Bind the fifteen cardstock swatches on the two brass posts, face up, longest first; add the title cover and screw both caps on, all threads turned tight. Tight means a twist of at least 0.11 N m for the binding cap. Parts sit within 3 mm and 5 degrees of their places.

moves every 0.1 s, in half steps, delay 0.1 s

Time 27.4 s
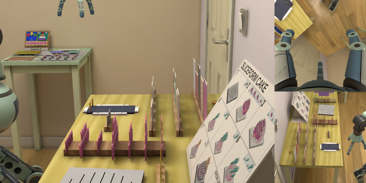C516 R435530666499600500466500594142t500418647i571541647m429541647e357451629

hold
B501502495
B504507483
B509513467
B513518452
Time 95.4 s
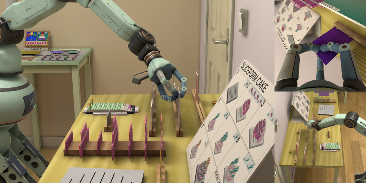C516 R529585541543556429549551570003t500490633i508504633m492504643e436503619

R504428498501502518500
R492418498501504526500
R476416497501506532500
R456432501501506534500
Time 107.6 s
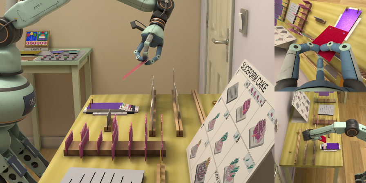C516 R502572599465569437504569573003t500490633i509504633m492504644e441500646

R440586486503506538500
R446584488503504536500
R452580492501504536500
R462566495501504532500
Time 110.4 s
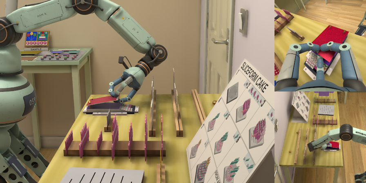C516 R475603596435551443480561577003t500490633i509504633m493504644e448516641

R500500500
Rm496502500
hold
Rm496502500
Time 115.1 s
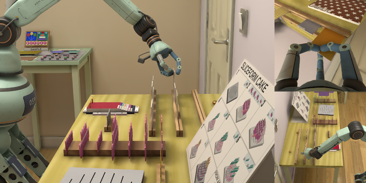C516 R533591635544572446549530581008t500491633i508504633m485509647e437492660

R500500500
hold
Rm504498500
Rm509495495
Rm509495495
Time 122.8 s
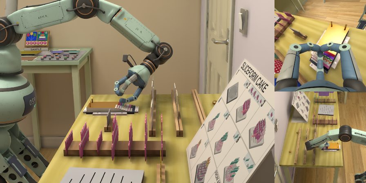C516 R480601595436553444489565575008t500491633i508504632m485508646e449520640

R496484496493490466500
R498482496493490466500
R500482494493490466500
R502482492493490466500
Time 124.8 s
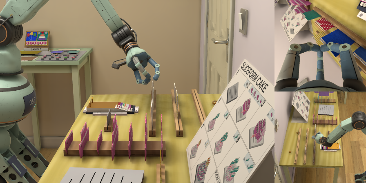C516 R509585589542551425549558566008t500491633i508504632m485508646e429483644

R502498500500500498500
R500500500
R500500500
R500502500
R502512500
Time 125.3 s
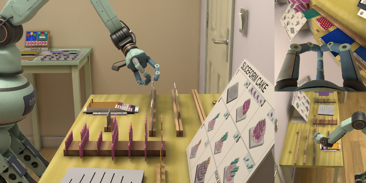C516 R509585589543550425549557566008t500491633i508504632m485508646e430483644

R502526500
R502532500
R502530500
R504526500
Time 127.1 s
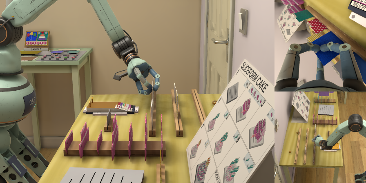C516 R510594589543550425549557566002t500491633i508504632m492504644e435490643

Rm508496495
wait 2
R500478500
R500456500500500502500
R504440500498502512500
R510430500499502524500
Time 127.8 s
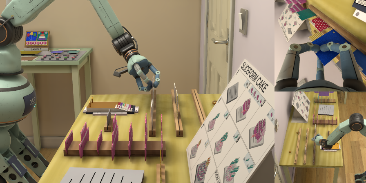C516 R510589589543550425549557566002t500490633i509504633m492504644e432487643

R510426502501502532500
R504434504501502534500
R496450504499502536500
R488470506499502538500
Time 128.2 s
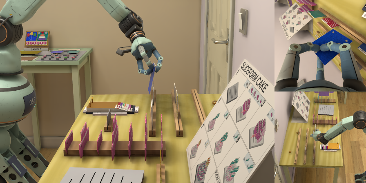C516 R511574589530558424537566565003t500490633i509503633m493504643e427480645

R478492509499502538500
R472512509499502538500
R466528509499502538500
R460540511499502538500
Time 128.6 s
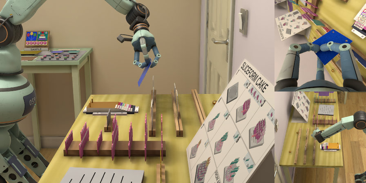C516 R506572591512563423518574564003t500490633i509503633m493504643e428481646

R456548509499504536500
R454552509499504536500
R456554509499504536500
R458552509499506536500
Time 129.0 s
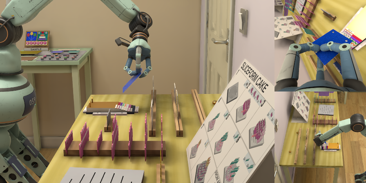C516 R496582593492563423498577564003t500490633i509503633m493504643e433487647

R460548509499506538500
R466540507499506536500
R468534505499506536500
R468530503499506536500
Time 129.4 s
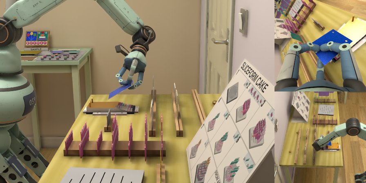C516 R487592595472558423479575563003t500490633i509503633m493504643e440497647

R466530503499506534500
R466530501499506530500
R478518501499504518500
R492506500500502506500
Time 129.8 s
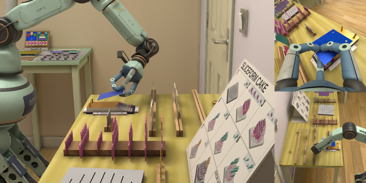C516 R479598595456548424464568564003t500490633i509503633m493504643e445507647

hold
hold
R484496501
R468494501502502498500
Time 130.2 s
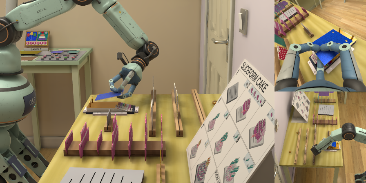C516 R478599595454547425462567564003t500490633i509503633m493504643e445508647

R460494501
R466496501502502498500
R480500501
hold
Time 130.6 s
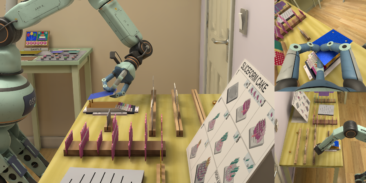C516 R471598596454548426464566565003t500490633i509503633m493504643e442502646

hold
hold
R502504502
R502506502
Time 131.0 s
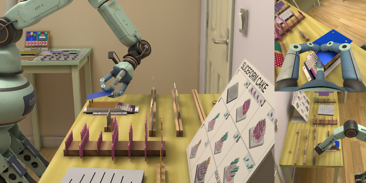C516 R470598596453548426464566566003t500490633i509503633m493504643e442501646

R500508500
R500510500
R502514500
R502516500
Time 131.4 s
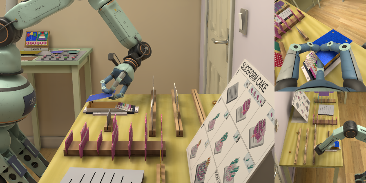C516 R470600596453548426464566566003t500490633i509503633m493504643e443502646

R500512500
hold
hold
hold
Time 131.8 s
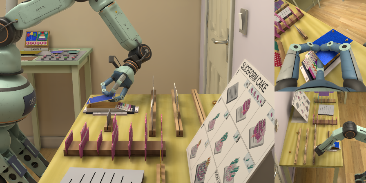C516 R470602596453548426464566566003t500490633i509503633m493504643e444504646

Rm496502500
hold
Rm496502500
Rm496502500
Rm495503501
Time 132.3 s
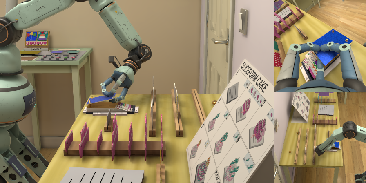C516 R470602596453548426464566566005t500491633i508504633m489506643e444504646

Rm496502502
Rm498501502
Rm500500502
Rm500500501
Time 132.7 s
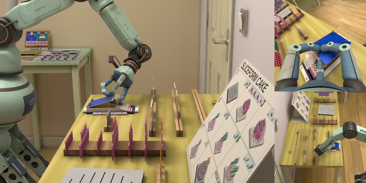C516 R470602596453548426464566566008t500491633i508504633m485509645e444504646

hold
hold
R512500500
R522500499
R528500497
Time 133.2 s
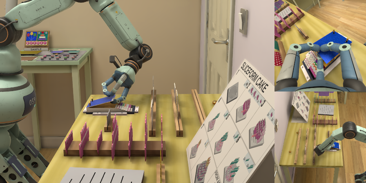C516 R472602596453548426464566566008t500491633i508504633m485509646e444505646

R530498497500500498500
R530490493502500492500
R530480489504500486500
R537474481507504478500
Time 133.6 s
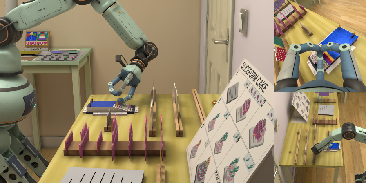C516 R479601595455551427467567567008t500491633i508504633m485509646e445507646

R545474471511506470500
R551474464513506466500
R551476466513504466500
R551476466513504464500
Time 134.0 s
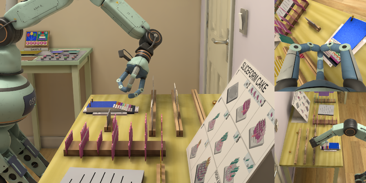C516 R489596589465566433485566573008t500491633i508504633m485509646e442502642

R549478466513506466500
R549480466513506466500
R549482466513506466500
R547480469513506466500
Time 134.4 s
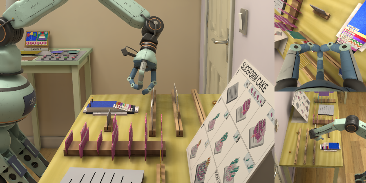C516 R501591582481579442505560580008t500491633i508504633m485509646e439498636

R547480469513504466500
R547480469513506464500
R545482471513506466500
R541484473513506466500
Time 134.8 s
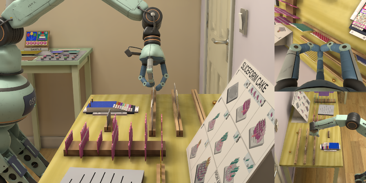C516 R512587575500587451524548585008t500491633i508504633m485509646e436496631

R541486473513506466500
R539486473513506466500
R537488473513506466500
R535492477513506464500
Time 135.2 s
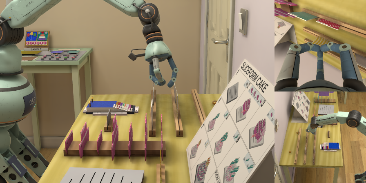C516 R521584569521589459538531587008t500491633i508504633m485509646e434494627

R531498479511504466500
R525512483511504466500
R520524487513506468500
R510518492507504480500
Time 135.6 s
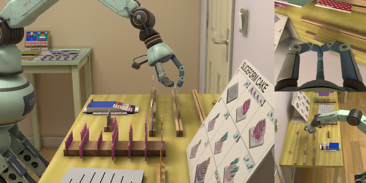C516 R528586566542584466548512587008t500491633i508504633m485509646e432494622

hold
R500500502
hold
R500504500
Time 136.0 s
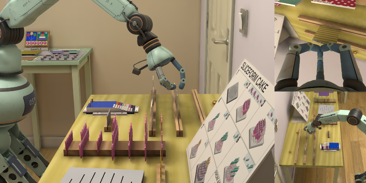C516 R529587565546582467549507587008t500491633i508504633m485509646e432494621

R500518500
R502534500
R504538502
R504534500
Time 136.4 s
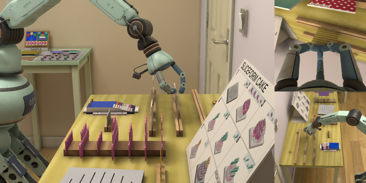C516 R529592565546583467549507587008t500491633i508504633m485509646e433496621

R504520500
hold
hold
hold
hold
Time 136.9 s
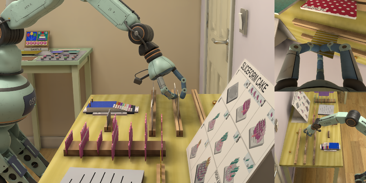C516 R530595565546582467549507587008t500491633i508504633m485509646e434499620

Rm504498500
Rm508496497
Rm508495496
Rm508495496
Rm507496496
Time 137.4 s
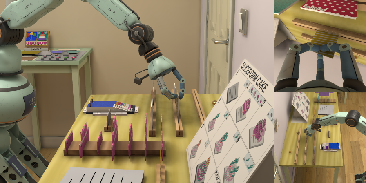C516 R530595565546582467549507587003t500491633i508504633m491505644e434499620

Rm508495495
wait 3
R500478500
R500456502500500504500
R498444508501502518500
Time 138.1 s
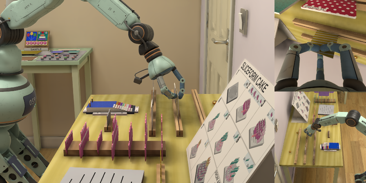C516 R530594565546582467549507587003t500490633i508504632m492504643e434498620

R496440514503502532500
R485444522503502536500
R469450531501502538500
R459458539501504540500
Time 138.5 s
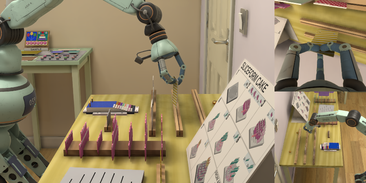C516 R528582568529590468548516586003t500490633i509503633m492504643e434497623

R453470541501504540500
R449482542501502540500
R447492540501504540500
R447502540501504540500
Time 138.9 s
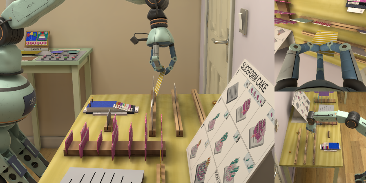C516 R517574576502595468543529586003t500490633i509503633m493504643e436497627

R445510538501504540500
R447518536501504540500
R447526534499504540500
R447534534499504540500
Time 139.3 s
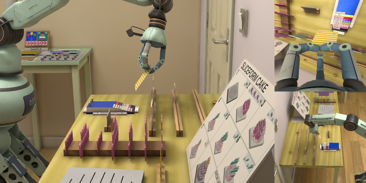C516 R505575584474591468536540585003t500490633i509503633m493504643e439502630

R449538532499504538500
R449544528499504538500
R449550526499504540500
R449554522497504540500
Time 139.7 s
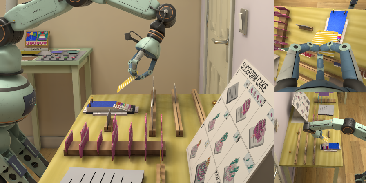C516 R492583591448579469525549583003t500490633i509503633m493504643e444509632

R451558520497504538500
R450560516499504536500
R458554509499504530500
R474534505501502518500
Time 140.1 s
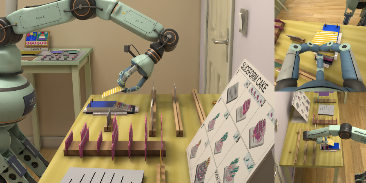C516 R481595595427561469512556582003t500490633i509503633m493504643e448522633

hold
R498500500
hold
R498500500
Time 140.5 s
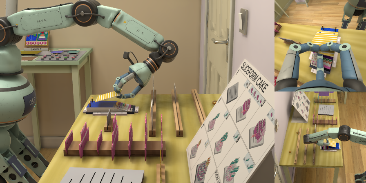C516 R477599596422555470508557582003t500490633i509503633m493504643e449527633

R484496501500500502500
R468492501498500506500
R462494501498502506500
R468500503500502504500
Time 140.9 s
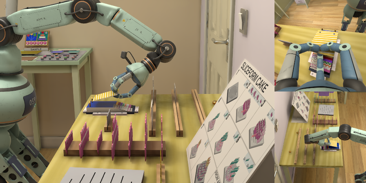C516 R473598596421553469507558581003t500490633i509503633m493504643e448523633

R482502501
R494500500500500502500
hold
hold
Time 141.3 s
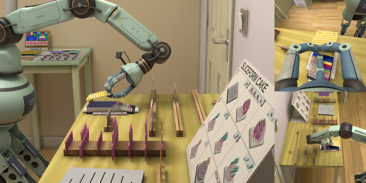C516 R469598596420551470506558581003t500490633i509503633m493504643e447519633

R500504500
R500508502
R500510502
R500510500
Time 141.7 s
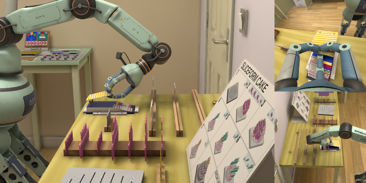C516 R469599596419551470506558581003t500490633i509503633m493504643e448520633

R502512500
R502512500
R500508500
hold
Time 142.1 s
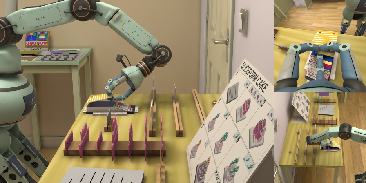C516 R469601597419551470506558581003t500490633i509503633m493504643e448522633

hold
hold
Rm496502500
hold
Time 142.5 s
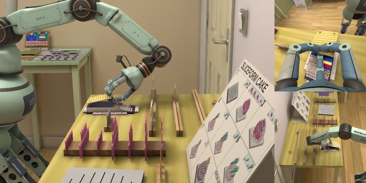C516 R469601597419551470506558581003t500490633i509503633m492504643e448522633

Rm496502500
Rm496502500
Rm495503501
Rm496502502
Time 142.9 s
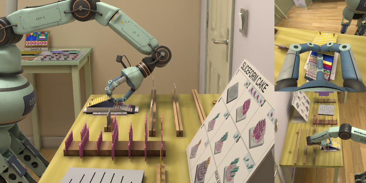C516 R469601597419551470506558581006t500491633i508504633m488507643e448522633

Rm499501502
hold
Rm500500502
Rm500500501
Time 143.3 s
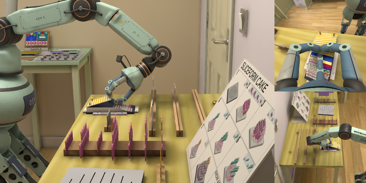C516 R469601597419551470506558581008t500491633i508504633m485508645e448522633

hold
hold
R512500500
R522500499
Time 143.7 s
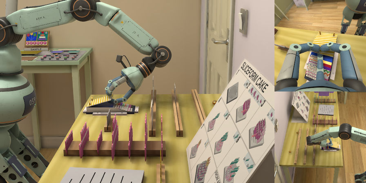C516 R469601597419551470506558581008t500491633i508504633m485509646e448522633

R526502499
R528500497500500498500
R522488491502498488500
R515478482501498476500
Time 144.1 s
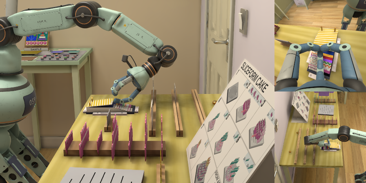C516 R475601596420552470507558581008t500491633i508504633m485509646e450528633

R513474470501498468500
R515474460503498466500
R519476453503496464500
R522478449503496464500
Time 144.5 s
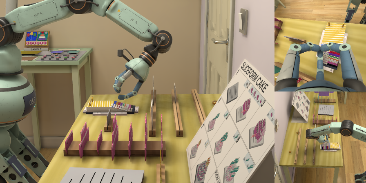C516 R479596589435570470519553583008t500491633i508504633m485509646e445515630

R524478445501498464500
R524482445501498464500
R526480441503496464500
R526480441503496464500
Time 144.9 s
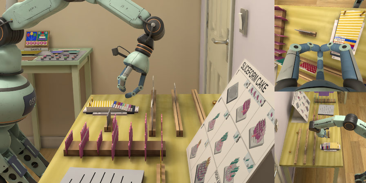C516 R485592577457585470531545584008t500491633i508504633m485509646e439503626

R526482441501498462500
R528482441501498462500
R528482443501496464500
R530482441501498464500
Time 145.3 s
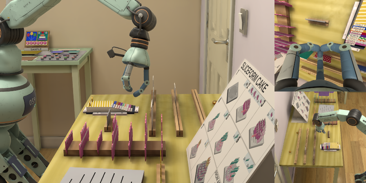C516 R492589564483594471540534585008t500491633i508504633m485509646e433496620

R530486443501498464500
R530486445501498464500
R530490451503498462500
R529494455503498462500
